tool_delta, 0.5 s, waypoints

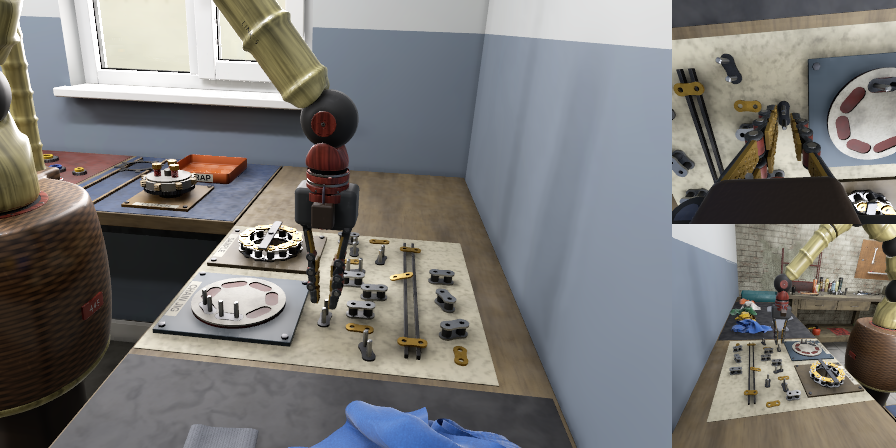R -4 403 720, 0 100 0, -99 0 15, 18. Base. Camera 1261, 1 37 93, 100 -4 0

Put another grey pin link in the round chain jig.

R500500533500500500500 B500500500
